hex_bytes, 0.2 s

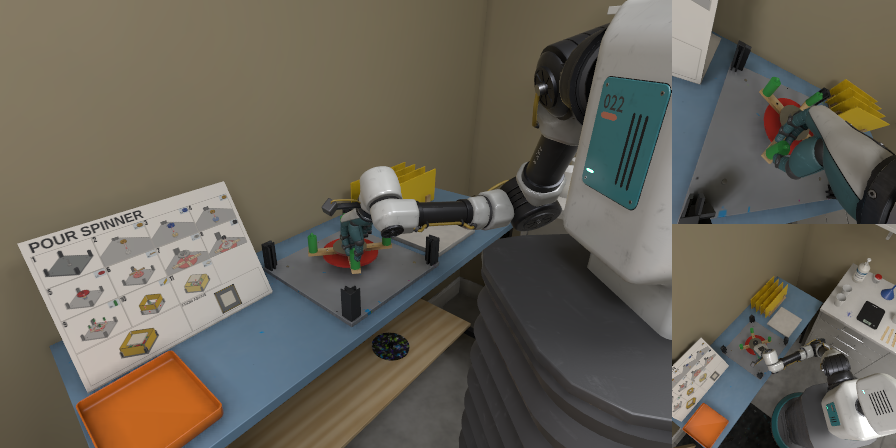R 19 468 803, -1 100 0, -37 0 93, 16, tips 14 31 124, 24 61 125, 6 63 125, -10 43 56, -22 42 51. Base. Camera 573, -2 44 90, 100 5 0

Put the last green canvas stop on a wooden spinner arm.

82F80B800800800800FDC8007FA80A80581480680380C806800800800800800800800800800
